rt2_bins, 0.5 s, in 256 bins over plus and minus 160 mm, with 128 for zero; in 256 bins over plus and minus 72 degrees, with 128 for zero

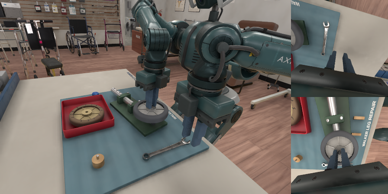R 410 154 106, 0 0 -100, -96 -27 0, 12. L 419 357 134, 0 0 -100, 0 100 0, 22. Base. Camera 649 541 382, -42 -76 -48, -89 46 5

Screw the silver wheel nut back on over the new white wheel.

0 128 127 128 128 128 148 192 128 128 128 128 128 128 204 128 128 128
